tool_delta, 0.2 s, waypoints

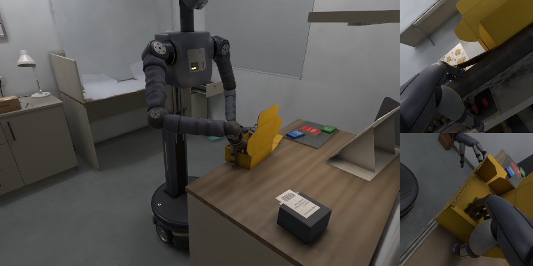R 171 604 970, 0 100 -3, 57 2 82, 70, tips 15 5 124, 21 89 125, 4 89 125, -13 90 122, -27 90 109. L 316 669 1258, 49 58 -65, -34 82 47, 96, tips 15 12 123, 21 -104 125, 4 -106 125, -13 -107 122, -28 -104 102. Base. Camera 1442, 0 43 90, 100 1 0

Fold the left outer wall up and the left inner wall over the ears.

R503496516505502500501t500500500i500498501m499505502r500500500l500502500 L500496500500500500500t500500500i500497499m500499500r500500500l500500500 B500500500
